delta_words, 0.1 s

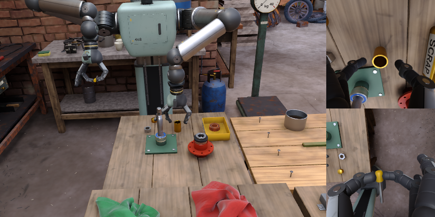R -339 503 1222, 1 96 -28, -100 1 0, 8, tips 0 -16 128, 23 78 145, 0 9 131, -23 78 145. L 34 704 1183, 0 100 0, 98 0 -22, 57, tips 0 38 145, 23 -102 129, 0 -36 147, -23 -103 129. Base. Camera 1544, -2 47 88, 100 5 0

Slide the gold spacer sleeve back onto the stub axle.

R right 0 close 8t500509495i500501500m500485491r500501500 L down 8 tipaway 0 close 9t500495500i500501501m500505500r500501500 B500500500
